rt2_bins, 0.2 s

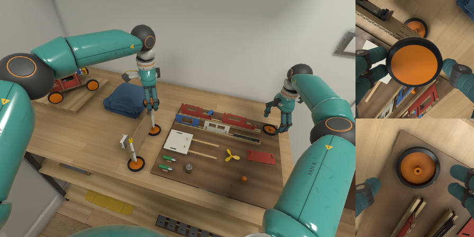R 628 -501 57, 0 0 -100, -97 -25 0, 79, tips 0 -49 145, 12 48 147, -12 47 147. L 605 12 168, 0 -2 -100, 96 26 -1, 62, tips 0 40 146, 12 -39 147, -12 -39 147. Base. Camera 63 -92 621, 71 0 -71, 3 -100 3

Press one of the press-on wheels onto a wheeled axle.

0 128 128 128 128 128 128 94 128 128 128 128 128 128 128 128 128 128 128 128 128 128 128 113 128 131 128 128 126 128 128 125 128 128 128 128
